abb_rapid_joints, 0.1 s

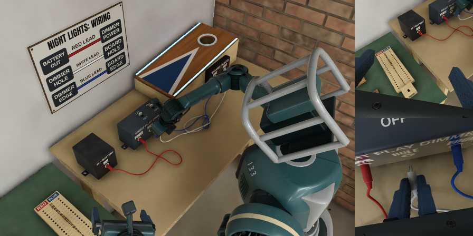R joints 77 43 -85 104 -123 84 78, 529 -202 52, 38 -12 -91, -29 -96 1, 11. L joints 26 56 26 125 -80 92 -30, 392 297 324, 60 -62 -50, -80 -48 -36, 110. Torso joints 349. Base. Camera 98 636 1088, 27 -65 -71, -93 -38 0
T_ROB_R: MoveAbsJ [77.0,43.4,-84.6,104.1,-123.4,84.1,78.4], vmax, fine, tool0;
T_ROB_R: g_MoveTo 11.0;
T_ROB_L: MoveAbsJ [25.8,56.3,26.5,124.7,-79.9,91.9,-30.0], vmax, fine, tool0;
T_ROB_L: g_MoveTo 110.0;
Set_torso [349.1];
Set_base [0.0,0.0,0.0];

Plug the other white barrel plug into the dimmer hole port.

T_ROB_R: MoveAbsJ [77.2,42.8,-84.4,102.2,-123.2,84.2,78.3], vmax, fine, tool0;
T_ROB_R: g_MoveTo 0.0;
Set_base [-0.1,-0.1,0.0];
